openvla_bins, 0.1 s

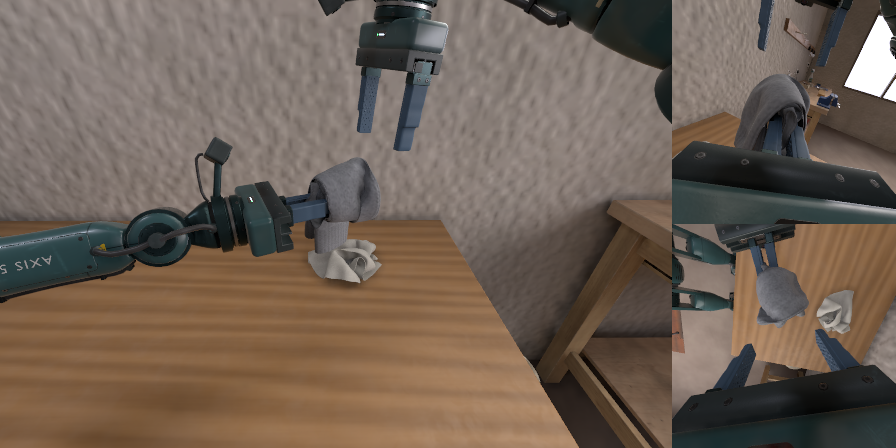R 62 -123 391, -10 87 48, -42 -48 77, 84. L -5 -31 405, 91 -21 35, 41 46 -79, 7. Base. Head 0 31. Camera 1315, 0 -85 -52

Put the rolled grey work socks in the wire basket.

122 130 127 130 130 126 255 128 128 128 128 128 128 12 128 128 128 128 128
